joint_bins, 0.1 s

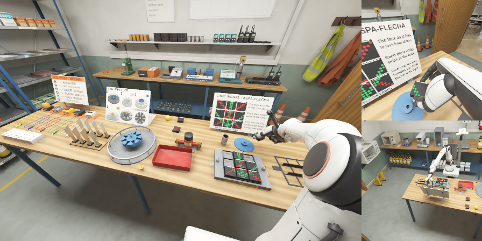R joints 24 13 108 21 19 13, 706 -196 111, 39 38 -84, 62 -78 -6, 31, tips 21 31 177, 21 103 178, 9 64 89, -14 61 79, -31 60 73. Torso joints 453. Base. Camera 27 175 656, 79 18 -59, 23 -97 0

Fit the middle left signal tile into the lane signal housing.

129 124 132 143 140 96 29 128 128 128 128 128 128 128 128 128 128 128 128 128 128 128 128 128 128 128
